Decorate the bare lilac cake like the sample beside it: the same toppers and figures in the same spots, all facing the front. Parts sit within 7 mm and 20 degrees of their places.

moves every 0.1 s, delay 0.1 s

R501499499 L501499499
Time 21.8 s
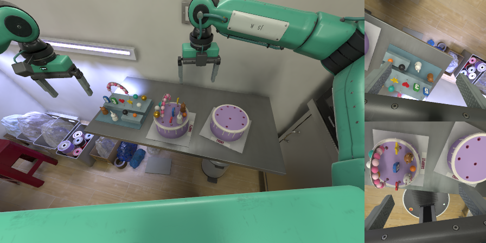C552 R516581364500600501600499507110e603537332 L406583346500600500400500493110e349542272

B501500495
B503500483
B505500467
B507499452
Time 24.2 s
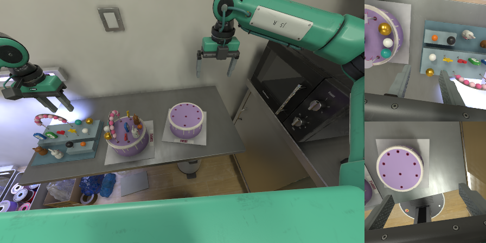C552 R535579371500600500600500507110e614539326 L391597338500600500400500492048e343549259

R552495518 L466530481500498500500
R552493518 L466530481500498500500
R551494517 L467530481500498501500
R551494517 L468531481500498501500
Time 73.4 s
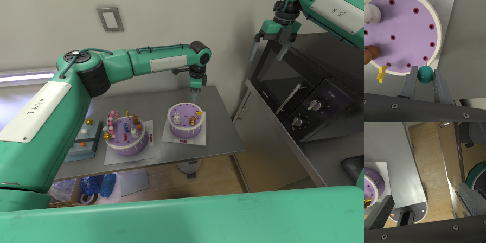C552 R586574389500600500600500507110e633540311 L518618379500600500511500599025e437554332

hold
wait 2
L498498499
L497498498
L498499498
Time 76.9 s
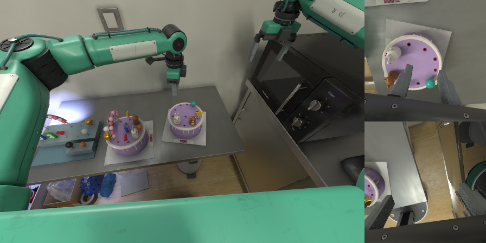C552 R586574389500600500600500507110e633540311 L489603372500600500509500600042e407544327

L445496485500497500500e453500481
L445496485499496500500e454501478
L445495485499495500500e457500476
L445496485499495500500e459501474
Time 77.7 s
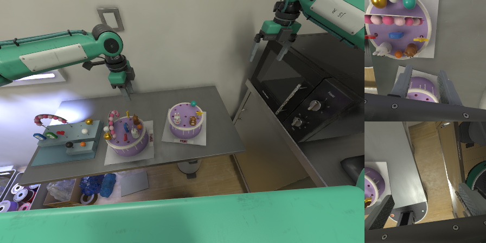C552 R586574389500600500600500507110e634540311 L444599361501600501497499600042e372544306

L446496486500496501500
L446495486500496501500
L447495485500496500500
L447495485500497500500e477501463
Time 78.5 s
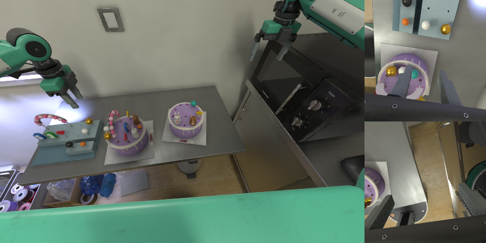C552 R586573389500600500600500507110e634540311 L396598350501600501487499599042e347547272

L468538491
L481548494e496511490
L491552497e499510499
L498550498e501511505
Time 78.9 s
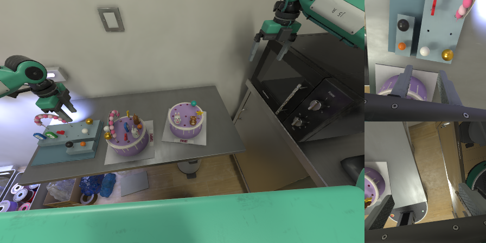C552 R586573389500600500600500507110e634540311 L384617347500600500486500599042e344553263

L501540499e503510507
L501527499e502507506
L501513499
hold
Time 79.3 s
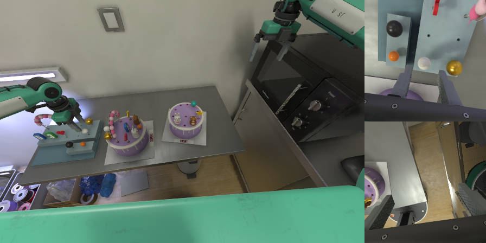C552 R586574389500600500600500507110e634540311 L384633347500600500486500599042e344557264

hold
hold
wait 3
L502499500
hold
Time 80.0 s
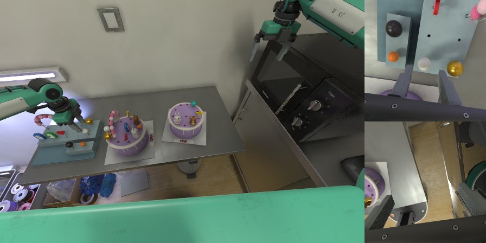C552 R586574389500600500600500507110e634540311 L384633347500600500486500599042e344557264

L501499499
hold
hold
L500504498
L500510498
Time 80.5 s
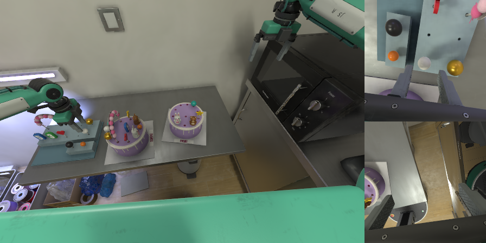C552 R586574389500600500600500507110e634540311 L384634347500600500486500599042e344558265

L499516497
L499519497
L499515498
L500510498
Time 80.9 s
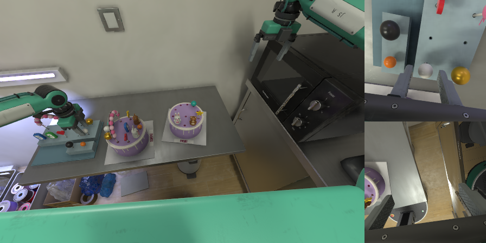C552 R586574389500600500600500507110e634540311 L384642346500600500486500599042e345560265

L500505499501501500500
hold
hold
L501499499500500500476
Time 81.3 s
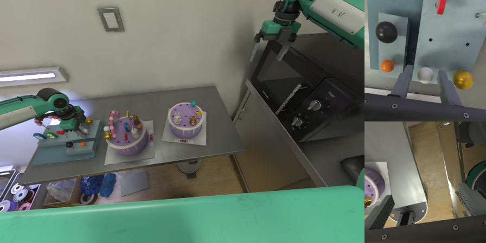C552 R586574389500600500600500507110e634540311 L384643346500600500487500599042e345560265

hold
hold
hold
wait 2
L500493499
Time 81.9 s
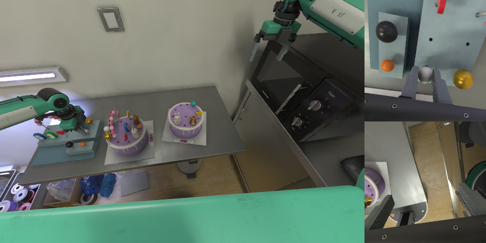C552 R586574389500600500600500507110e634540311 L384643346500600500487500599022e345560265

L500485499
L500473499
L501463499
Re498500502 L501454499e499487498
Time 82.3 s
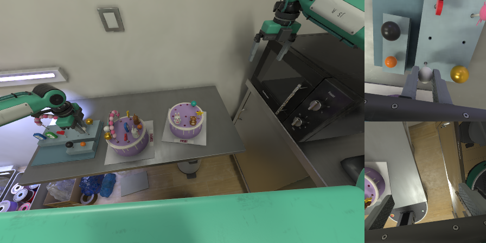C552 R586574389500600500600500507110e634540311 L384635346500600500487500599022e344558263

L501447499e499486497
L501444499e500487499
L501444499e501486501
L502444500
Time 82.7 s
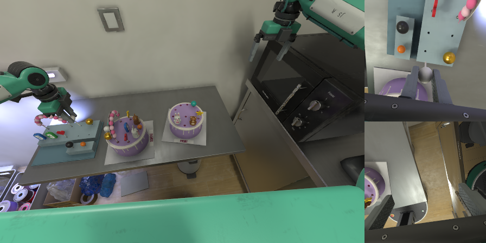C552 R586574389500600500600500507110e634540311 L384615346500600501487499599022e343553261

L504445500
L513447503
L523453506
L536466510
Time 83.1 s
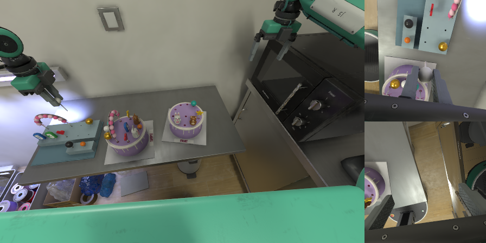C552 R586573389500600500600500507110e634540311 L387590347500600501487499599022e344547264

L547479513e517484536
L552491515500501500500e520484538
L553500515500503500500
L553505515500503500500
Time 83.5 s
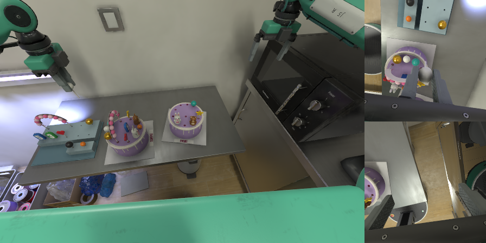C552 R586574389500600500600500507110e634540311 L405580353499600500488500599022e351540278

L553506515500503499500
L553506514501504499500e528496537
L553506514501505499500e531495536
L552506514500505500500e535497537
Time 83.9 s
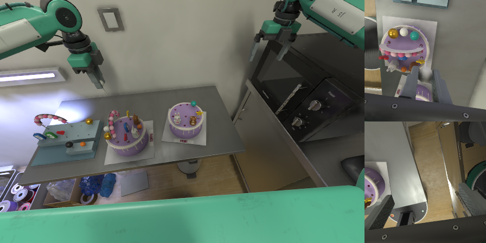C552 R586574389500600500600500507110e634540311 L429583359500600500493500600022e362538294

L552507515500505500500e537500536
L552506515501505500500e539500534
L552506515501504500500e540501531
L552506514501504499500e542502529
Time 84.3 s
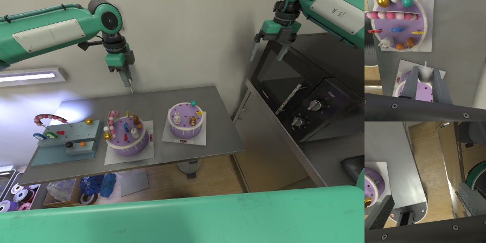C552 R586574389500600500600500507110e633540311 L453586366499600500501500600022e378537310

L552506514501505499500e545501527
L552506515501504500500
L552507515500503500500
L551509514500503500500
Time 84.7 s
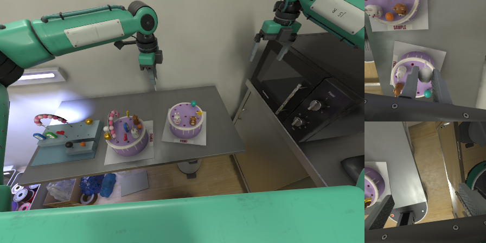C552 R586574389500600500600500507110e633540311 L476589373500600500507500600022e398537322

L549513514501503500500e551507517
L545521513e547510513
L540529511
L531538509
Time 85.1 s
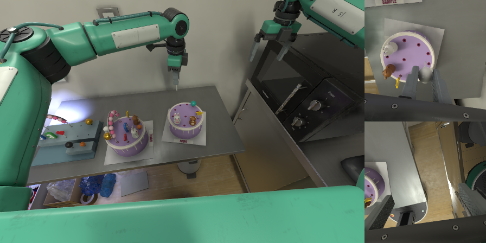C552 R586574389500600500600500507110e633540311 L499596380499600499511501599022e420541329

L520543506
L509538502
L502526500e507513501
L499512499
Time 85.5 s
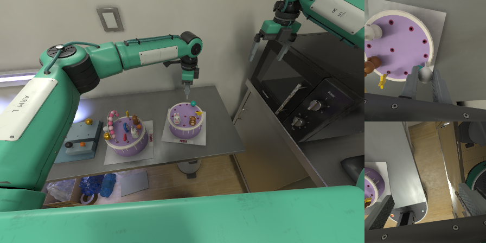C552 R586574389500600500600500507110e633540311 L509613382499600499511501599022e430551332

hold
hold
hold
hold
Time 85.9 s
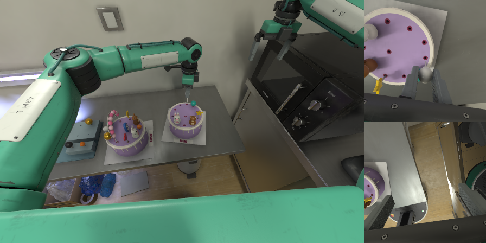C552 R586573389500600500600500507110e633540311 L510616383500600500511500599022e431552332

hold
L498499499
L497499498
hold
hold
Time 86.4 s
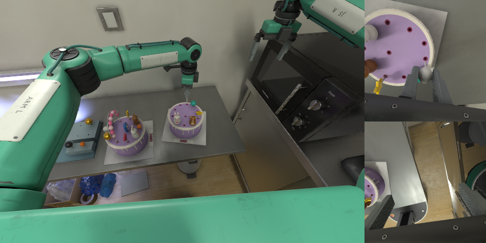C552 R586573389500600500600500507110e633540311 L509616383500600500511500599022e430552332

hold
L500505499
L500511499
L500512499
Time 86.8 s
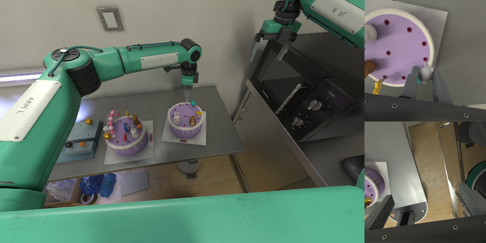C552 R586573389500600500600500507110e633540311 L509618383500600500511500599022e431552332

L499510499
L499512498
L499514498
L499513499
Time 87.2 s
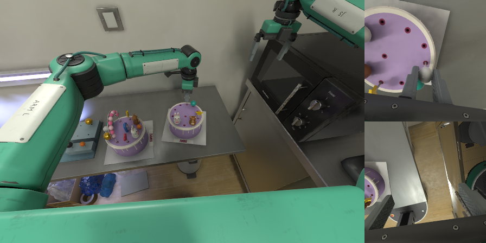C552 R586573389500600500600500507110e633540311 L509624383500600500511500599022e431556332

L499511499
hold
L499501498
hold
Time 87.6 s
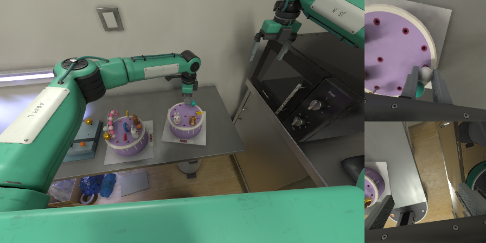C552 R586573389500600500600500507110e633540311 L509628383500600500511500599022e431559332

L499499499
L499499499500501500516
hold
hold
hold
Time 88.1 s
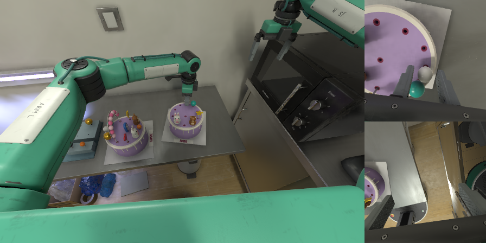C552 R586573389500600500600500507110e633540311 L509628383500600500512500599038e431559332

L499497499
L499489499
L499478499501499499500e500488501
L495463497e495479500
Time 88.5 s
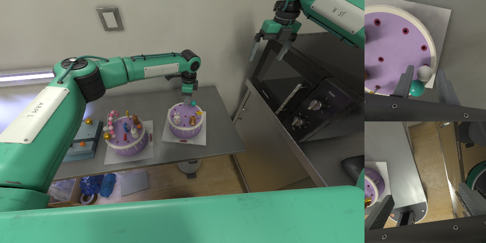C552 R586573389500600500600500507110e633540311 L509626383500600500512500599038e431558332

L489453494500500500500e488477498
L477455489e477478496
L465463485e465480493
L457474481499499500500e456486489
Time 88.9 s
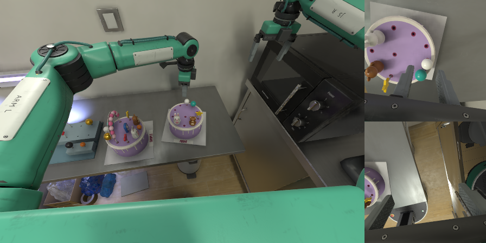C552 R586574389500600500600500507110e633540311 L504609380500600501511499599038e424548331

L452484479e454491487
L450492478500498500500
L449496477500497500500
L449497477499496500500
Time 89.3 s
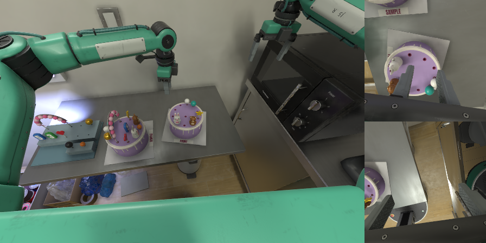C552 R586574389500600500600500507110e633540311 L484601372500600501509499600038e403543325

L449497477499496500500e454500475
L449498477499496500500e457498473
L449498477499496500500
L449498477500496500500
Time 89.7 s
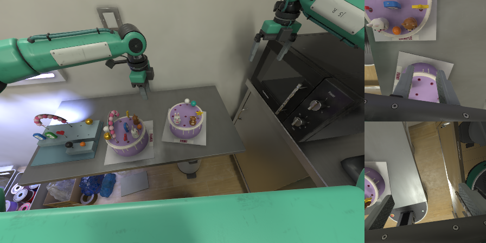C552 R586574389500600500600500507110e633540311 L462600363500600501503499600038e382542313

L450497478500495500500
L450497478499495500500e466501465
L450497478499496500500
L450497478500496500500
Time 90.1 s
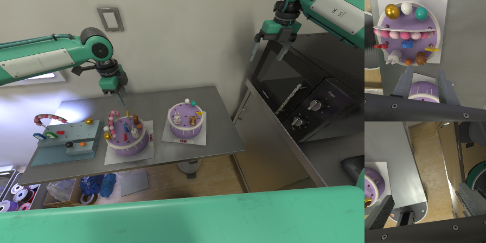C552 R586573389500600500600500507110e634540311 L440599353501600501496499600038e364543297

L450497477500496501500
L450497477499496501500
L451498478499497500500e478505458
L451501478500497500500e480505456
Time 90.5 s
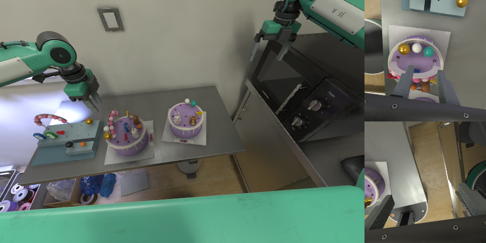C552 R586573389500600500600500507110e634540311 L417598344500600500490500600038e350546278

L451505479
L454514479500499500500
L460525481
L470537486
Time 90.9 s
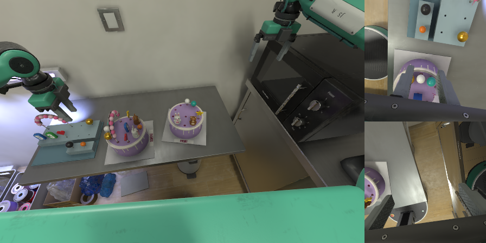C552 R586574389500600500600500507110e634540311 L396601335501600501487499599038e342550257

L480546491
L491550495
L498549498500500501500
L500539499
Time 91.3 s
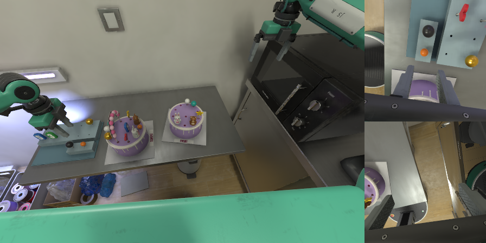C552 R586574389500600500600500507110e634540312 L386621331501600500487500599038e340556249

L500526499e501502508
L501512499
hold
hold
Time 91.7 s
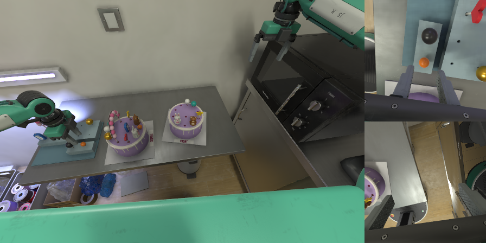C552 R586574389500600500600500507110e634540311 L386634331500600500487500599038e341557251

hold
L500499499
hold
L501499499
L502499499
hold
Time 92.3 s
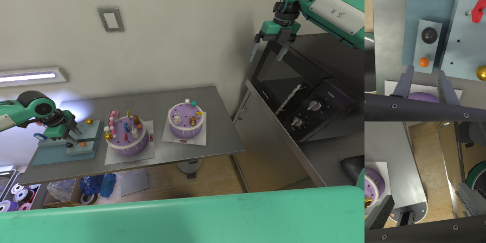C552 R586574389500600500600500507110e634540311 L386634331500600500487500599038e341557251

hold
hold
L500506499
L500514498
L501521498
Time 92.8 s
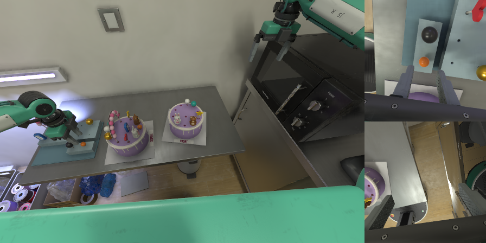C552 R586574389500600500600500507110e634540311 L386635331500600500487500599038e341557252

L501525498500501500500
L500521498
L500514498
L500506499
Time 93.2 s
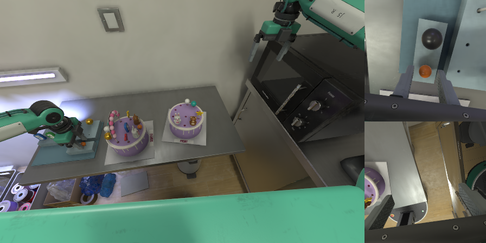C552 R586574389500600500600500507110e634540311 L386645331500600500488500599038e341560254

hold
hold
L501499499500500500477
hold
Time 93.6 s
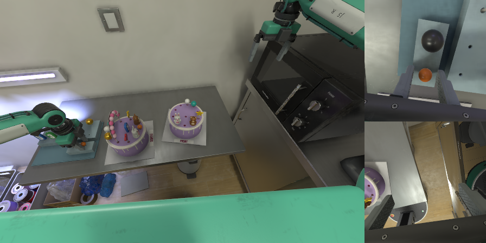C552 R586574389500600500600500507110e634540311 L386647331500600500488500599038e341560254

hold
hold
hold
hold
L500493499
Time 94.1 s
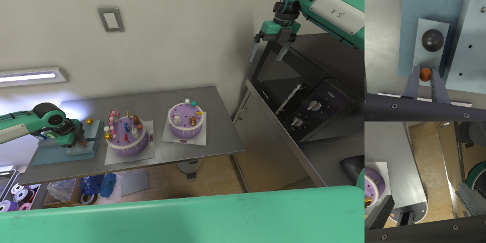C552 R586574389500600500600500507110e634540311 L386647331500600500488500599018e341560254

L500485499
L500474499
L501464499
L501455499
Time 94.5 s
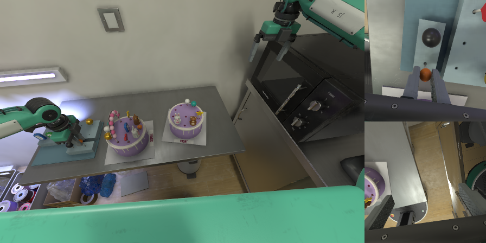C552 R586574389500600500600500507110e634540311 L386639331500600500488500599018e341559252

Re498501502 L501449500e499489496
L500446500e500488497
L501446499
L503447499
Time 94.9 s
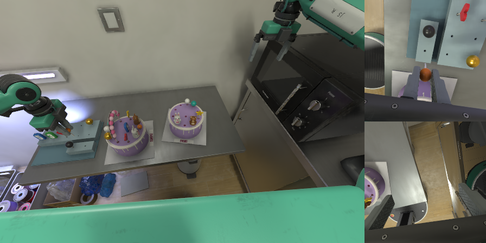C552 R586574389500600500600500507110e634540311 L386616331500600500488500599018e340554249

L505448500
L515451502
L526456504
L538468506e508485531
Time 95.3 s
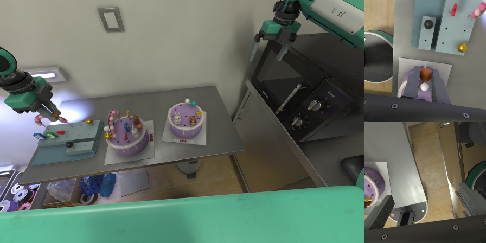C552 R586573389500600500600500507110e634540312 L393591332500600500488500599018e342549254

L547479507e511482536
L551489507500502500500
L552497507500503500500
L553502507500503499500
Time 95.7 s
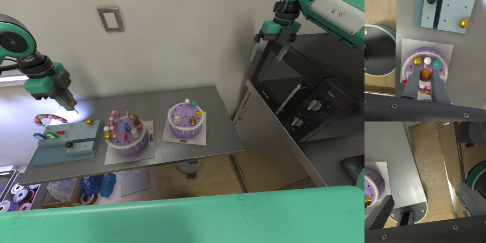C552 R586574389500600500600500507110e633540311 L412586335499600500490500599018e345544266

L553503507500504499500e522491542
L552502507501504500500e525491542
L552502507501504500500e528492542
L552503507500505499500e532493542
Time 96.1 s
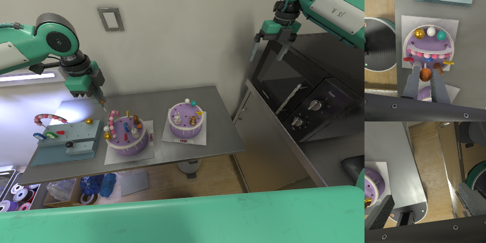C552 R586573389500600500600500507110e633540311 L435587338499600500496500600018e355540285

L552503508500505499500e534494540
L552503507500505500500e537495539
L552503507500505500500e540495537
L552503507501504499500
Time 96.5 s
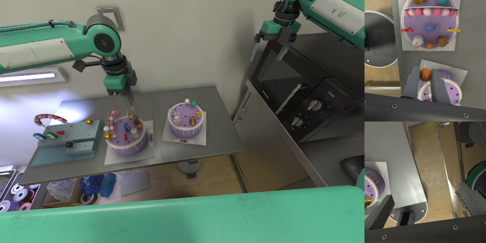C552 R586574389500600500600500507110e633540311 L458589341499600499503501600018e370537303

L552503507501504499500
L551503507501504500500
L551505507500503500500e545499526
L550511507500502499500e546502523
